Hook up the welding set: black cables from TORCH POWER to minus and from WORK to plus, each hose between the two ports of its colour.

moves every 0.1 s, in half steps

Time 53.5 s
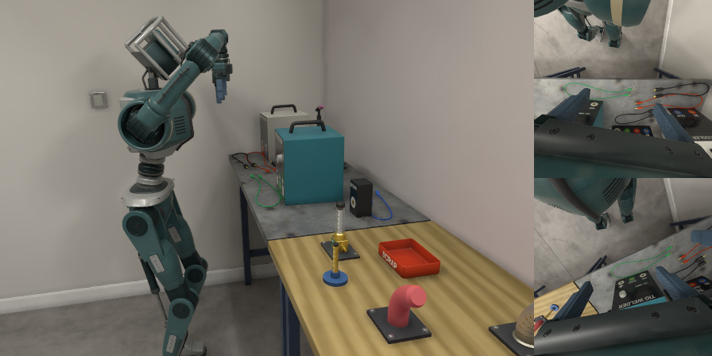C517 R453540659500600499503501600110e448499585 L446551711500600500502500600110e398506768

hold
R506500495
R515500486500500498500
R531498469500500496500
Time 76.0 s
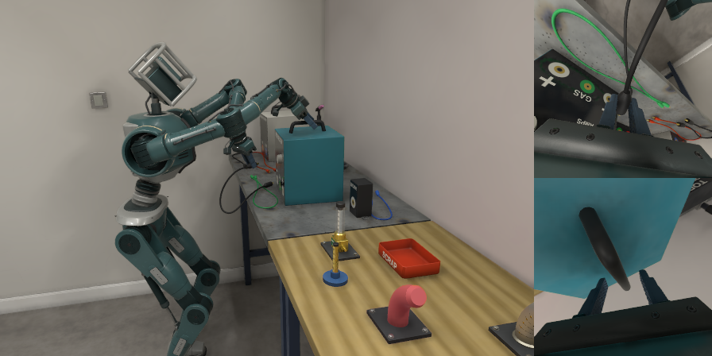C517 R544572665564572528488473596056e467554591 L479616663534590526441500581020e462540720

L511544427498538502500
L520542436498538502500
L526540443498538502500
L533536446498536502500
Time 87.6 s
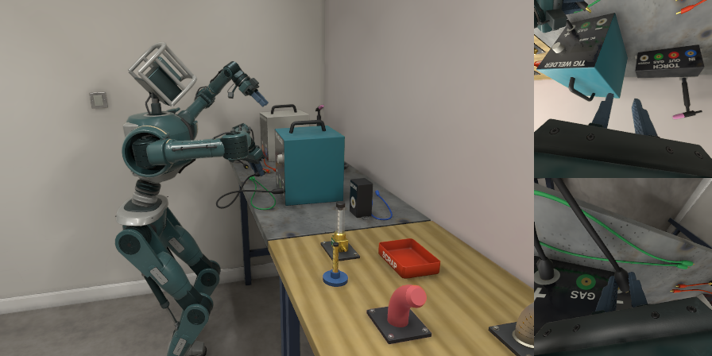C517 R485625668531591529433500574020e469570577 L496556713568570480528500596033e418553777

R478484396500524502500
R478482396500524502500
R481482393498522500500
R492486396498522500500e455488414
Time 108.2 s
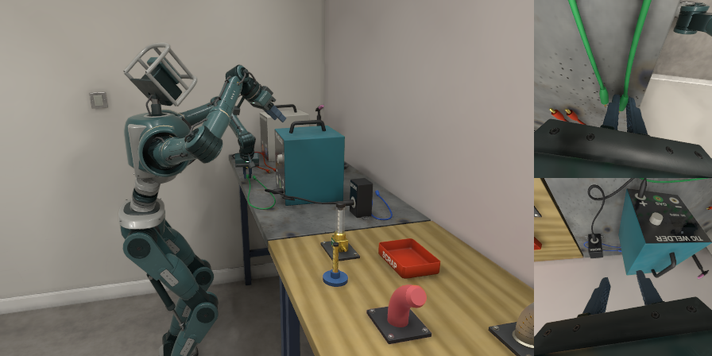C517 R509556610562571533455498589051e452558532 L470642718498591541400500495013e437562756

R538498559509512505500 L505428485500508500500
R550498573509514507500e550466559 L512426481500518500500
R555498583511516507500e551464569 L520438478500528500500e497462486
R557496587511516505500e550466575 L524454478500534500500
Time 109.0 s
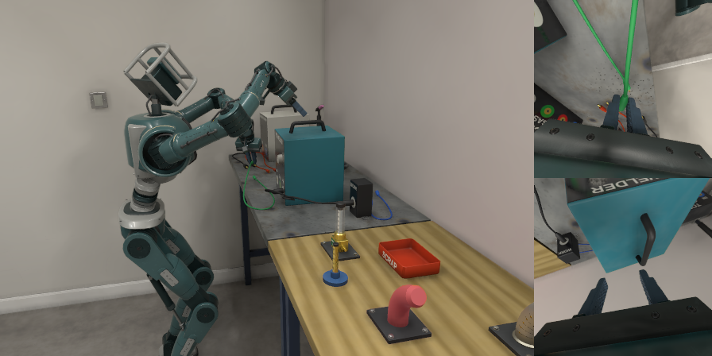C517 R532556646563572529477481595056e472547563 L479623709515591539407500537013e436551753

R555510585513516505500 L521488470500536500500
R550514575512514503500 L519492464500536500500
R543520564510512501500 L518496460500534498500
R530532543508508501500e512508539 L515500452500534498500e514494479
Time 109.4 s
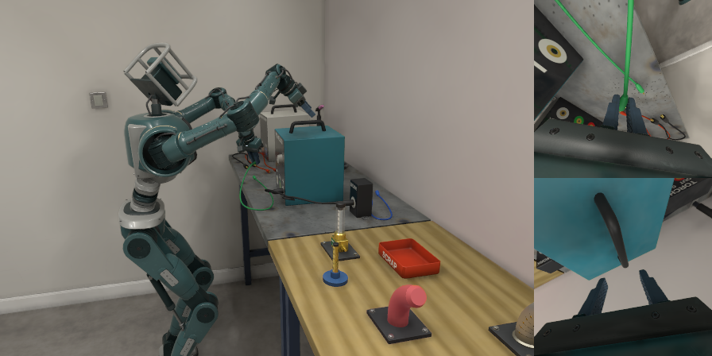C517 R542560661564572529487473595056e477547580 L483621700525591534420500560013e439550750

R517546526e508514515 L513504446500536500500e517494472
R507548511502502500500 L510510439500536500500
R502546504 L507514433500534500500
R502534500 L507518429500536500500
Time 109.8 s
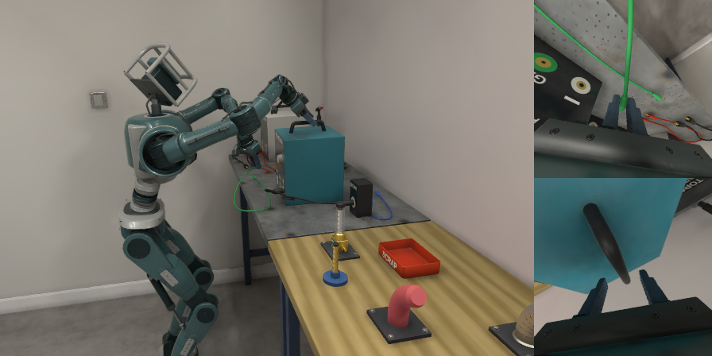C517 R544570664564571529489472595056e479550581 L484624687533591526439500579013e443551743

R500522498 L507518427498536500500
R500510498 L507518427498536500500e526508455
L505518427500534500500
L505518427500536500500
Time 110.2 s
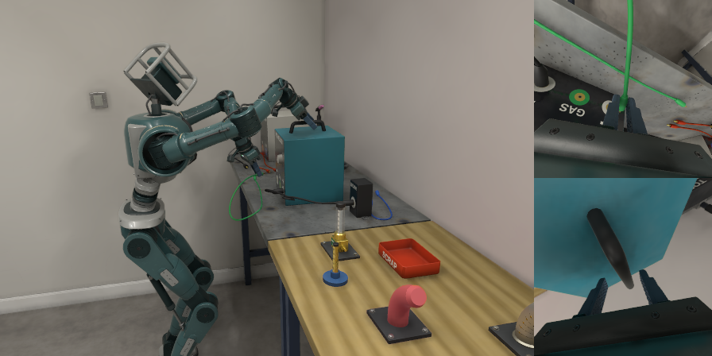C517 R544572663564571529489471595056e480552581 L485627670539591516462500592013e449552734

L507518427500536500500
L512520435500532500500
L517520446498526500500
L527522467498518500500e510514479
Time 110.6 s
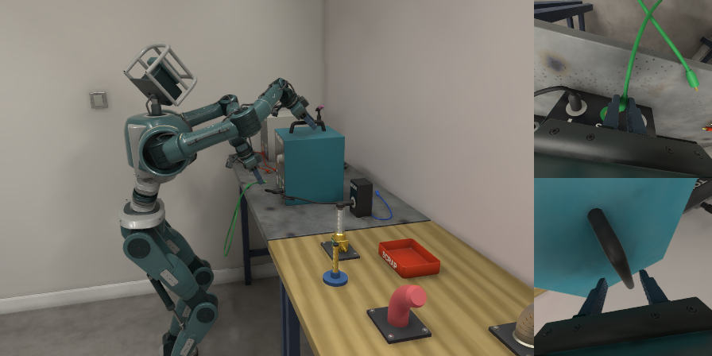C517 R544572663564571529489471595056e480552581 L488632657541591507483500599013e453557725

L535522486500510500500
L530516497500504500500
L518510500
L508504501
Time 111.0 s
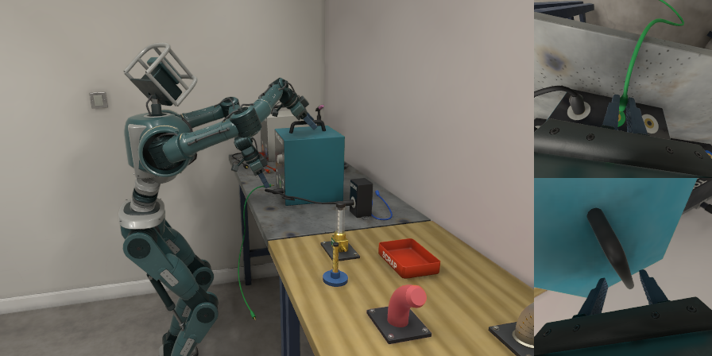C517 R544572663564571529489471595056e480552581 L494635656541591506486500599013e455559723

hold
hold
hold
hold
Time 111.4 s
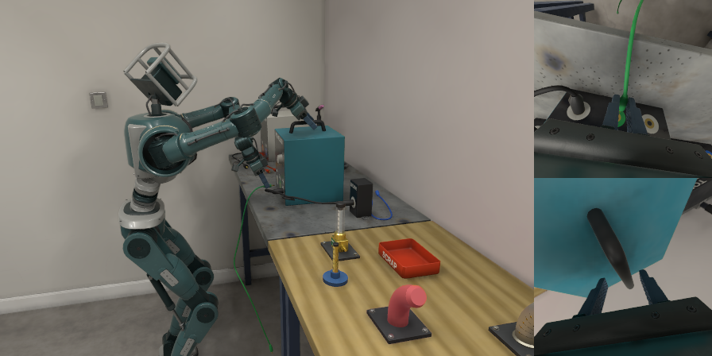C517 R544572663564571529489471595056e480552581 L494635656541591506486500599013e455559723

hold
hold
hold
hold
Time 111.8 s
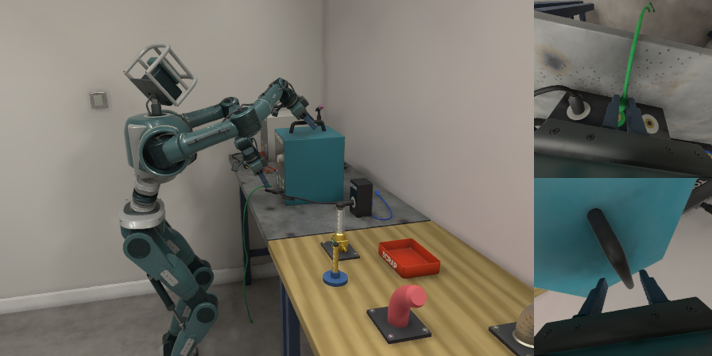C517 R544572663564571529489472595056e480552581 L494635657542591506486500599013e455559723

hold
hold
hold
hold
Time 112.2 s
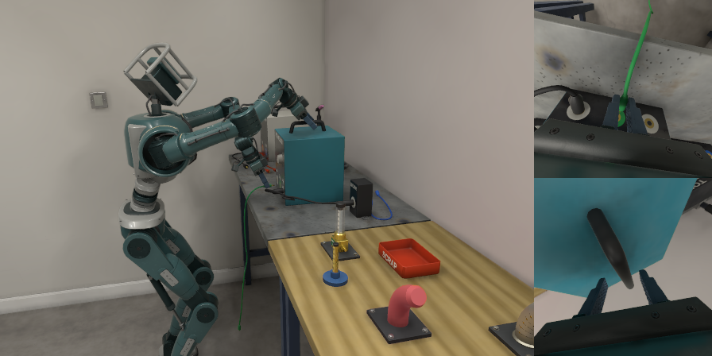C517 R544572663564571529489472595056e480552581 L494635657542591506486500599013e455559723

hold
R499498508 L510498499500502502500
R498496516500500500460 L520498498
R497496514500500500460 L524498498
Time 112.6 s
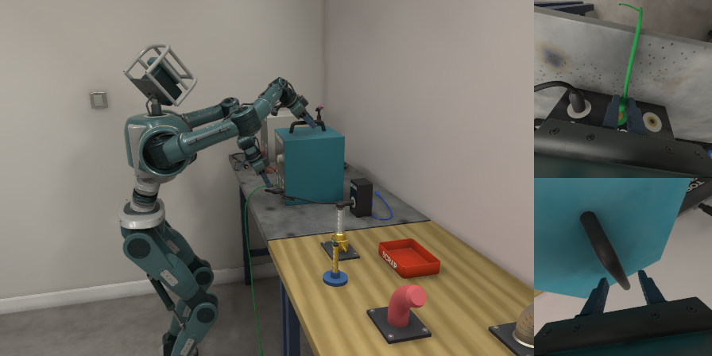C517 R543571666564571529488472595047e480551582 L496635656541591505487500599013e455560723

R500498504500500500460 L522498500
R500498498500500500460 L518498502
R500500500500500500466 L516500502
R500502500 L516500502
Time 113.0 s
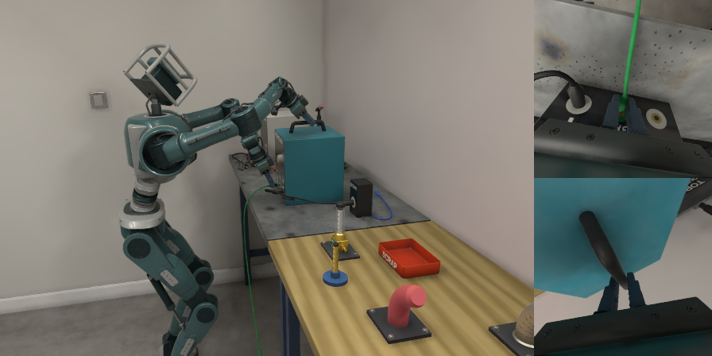C517 R543571665564571529489472595016e480551583 L500635657540591506487500599013e455561723

R498504502 L518500502500500498500
hold
hold
L508498501
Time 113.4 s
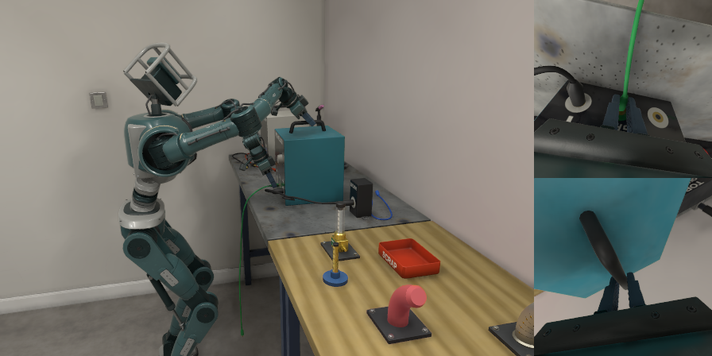C517 R543571665564571529488472595016e480551582 L501635657540591505487500599013e455561722

hold
hold
hold
hold
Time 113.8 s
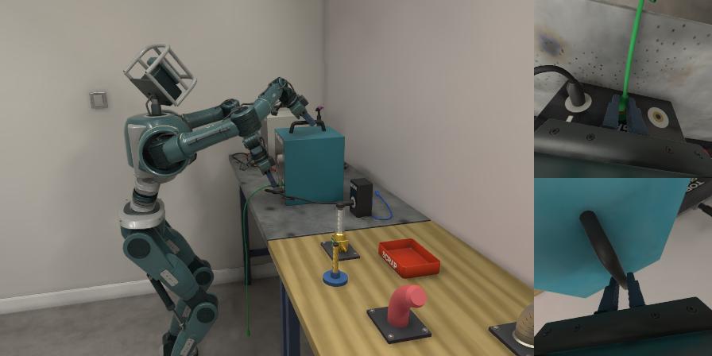C517 R543571665564571529488472595016e480551582 L501635657540591506487500599013e455561722

hold
hold
hold
hold
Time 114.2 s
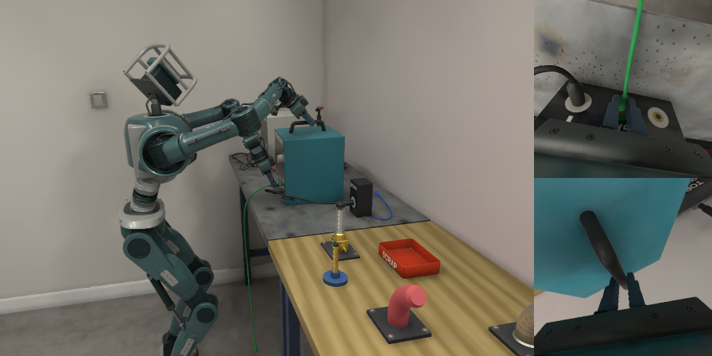C517 R543571665564571529488472595016e480551582 L501635657540591506487500599013e455561722

R496508502 L516498502500500496500
R494512503 L526498503
R492518503 L535498505499500494500
R490520503 L539498506e501498494
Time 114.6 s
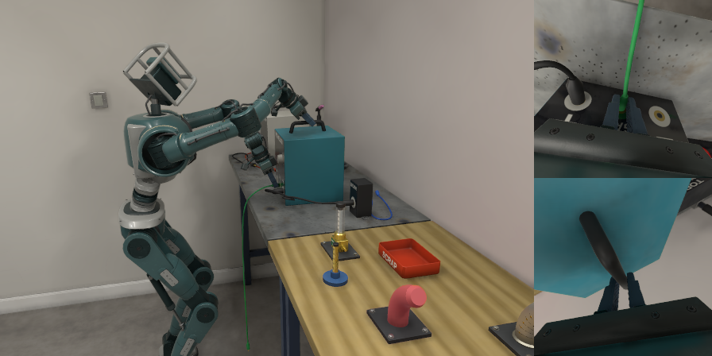C517 R543571665565570529488471595016e480552582 L503635657540592505487500599014e456562722

R490522503 L535498505501500490500
L533498505501500490500
hold
R490520503 L528498503
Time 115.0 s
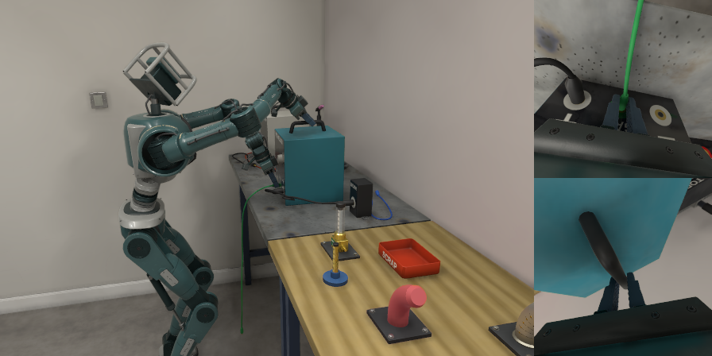C517 R543571665566569530488471595016e480552581 L504635657540592506487499599013e456561721

R492514503 L518498502499500492500
R496506502 L508498501497500494500
R498502502 L500498500498500496500
R500500502 L494498499500500498500
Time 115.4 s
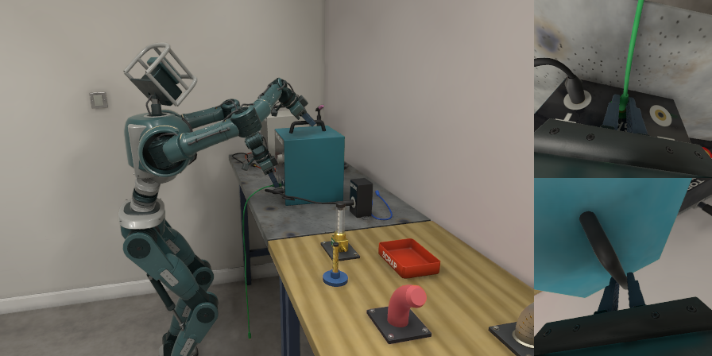C517 R543571665565570529488472595016e480552582 L504635657541591505488500599013e455561722

hold
hold
hold
hold
